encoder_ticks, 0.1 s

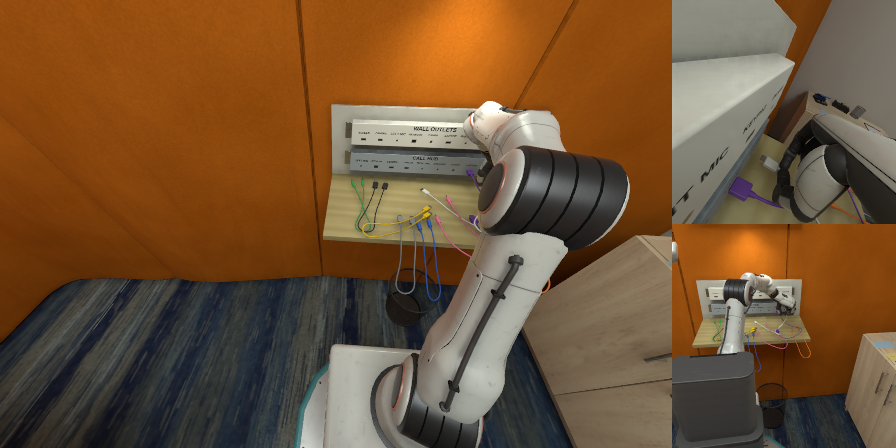R joints 18 23 84 -62 68 77, 673 -333 929, 19 -7 -98, -3 -100 7, 0, tips 24 55 155, 27 74 157, 10 64 90, -14 61 81, -31 59 73. Torso joints 353. Base. Camera 20 161 1418, 67 4 -74, 7 -100 0
2255,2305,3009,1338,2818,2929,0,24,55,155,27,74,157,10,64,90,-14,61,81,-31,59,73,353,0,0,2048

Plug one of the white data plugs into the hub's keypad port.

2253,2317,2992,1339,2816,2928,0,25,60,152,28,69,154,9,64,90,-15,61,80,-31,59,73,353,0,0,2048
